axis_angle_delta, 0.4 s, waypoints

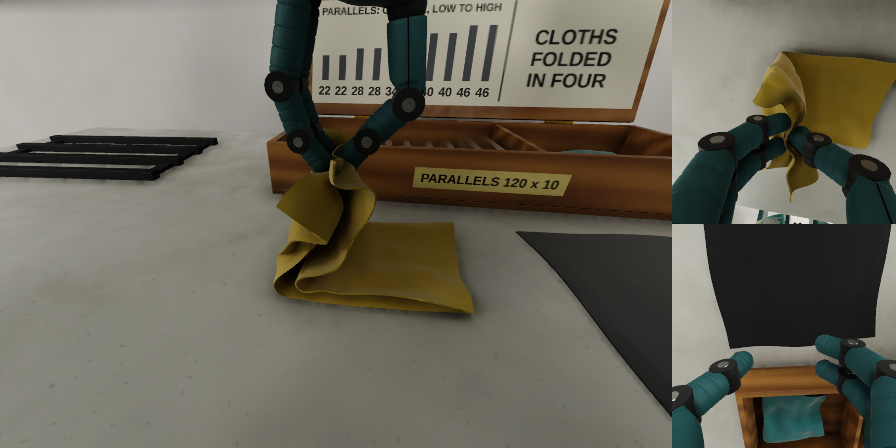R 423 -313 154, 0 3 -100, 0 100 3, 51, tips 0 -34 145, 12 34 147, -12 34 146. L 394 44 101, 1 15 -99, 0 -99 -15, 0, tips 0 13 145, 12 -3 147, -12 -4 147. Base. Head 8 30. Camera 194 13 155, 86 12 -50, 14 -99 0

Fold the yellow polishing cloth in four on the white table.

right position: 0.0 0.0 0.0; gripper: 5.1; thumb: 0.0 0.0 0.0; index: 0.0 -0.1 0.0; middle: 0.0 0.0 0.0
left position: 0.0 -3.0 -1.4; rotation: 1.00 0.06 0.00 4.8; thumb: 0.0 -0.9 -0.4; index: 0.0 0.7 -0.3; middle: 0.0 0.7 -0.3
base: 0.0 0.0 0.0
